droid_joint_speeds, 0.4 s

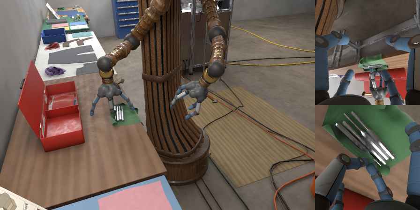R joints 10 -45 72 113 42 -95 -21, -125 -630 899, 0 0 -100, 62 -78 0, 0, tips 0 -10 175, 116 0 177, 0 8 174, -116 0 177. L joints -50 47 -39 46 63 -88 -138, 241 -474 932, -56 -12 -82, 71 -57 -40, 119, tips 0 70 179, 70 0 179, 0 -69 179, -69 0 179. Torso joints 531. Base. Camera 654 -1505 1599, -42 75 -51, 88 47 -3

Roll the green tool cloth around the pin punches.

[0.04, -0.01, -0.04, 0.07, 0.00, -0.03, 0.02, 1.00, 0.000, 0.000, 0.000, 0.000, 0.000, 0.000, 0.000, 0.000, 0.000, 0.000, 0.000, 0.000, 0.00, 0.00, 0.00, 0.00, 0.00, 0.00, 0.00, 0.39, 0.000, 0.000, 0.000, 0.000, 0.000, 0.000, 0.000, 0.000, 0.000, 0.000, 0.000, 0.000, 0.000, 0.000, 0.000, 0.000]
